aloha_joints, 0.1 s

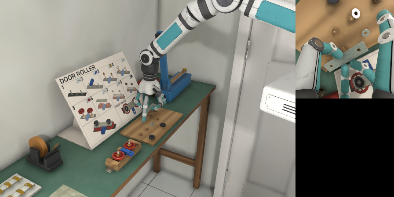R joints -14 66 70 0 44 -3, 692 161 38, 0 1 -100, 96 28 1, 23, tips 0 -20 132, 93 -30 143, 10 16 133, -11 16 132, -95 -31 143. Torso joints 770. Camera -153 959 665, 65 -61 -44, -68 -73 1
[-0.247, 1.158, 1.214, 0.007, 0.761, -0.046, 0.15, 0.000, -0.020, 0.132, 0.093, -0.030, 0.143, 0.010, 0.016, 0.133, -0.011, 0.016, 0.132, -0.095, -0.031, 0.143, 0.770]

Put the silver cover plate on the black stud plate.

[-0.328, 1.095, 1.292, 0.005, 0.750, 0.036, 0.05, 0.000, -0.014, 0.129, 0.090, -0.029, 0.145, 0.009, 0.011, 0.130, -0.010, 0.012, 0.129, -0.094, -0.030, 0.144, 0.769]
